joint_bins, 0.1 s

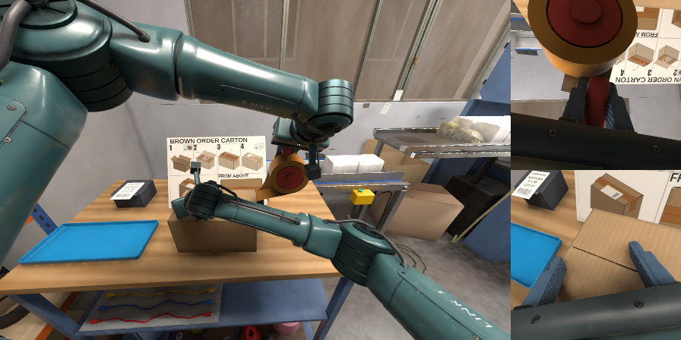R joints 70 -12 -78 79 28 -62 -131, 492 264 159, 59 55 -58, 68 -73 0, 80. L joints 130 1 -112 88 -100 82 -94, 548 -10 330, 74 24 -63, -14 97 20, 22. Torso joints 354. Base. Head 8 30. Camera 118 12 507, 86 12 -50, 14 -99 0

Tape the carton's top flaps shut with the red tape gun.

128 128 128 128 128 128 128 185 129 135 129 135 126 125 131 0 128 128 128 128 128 128
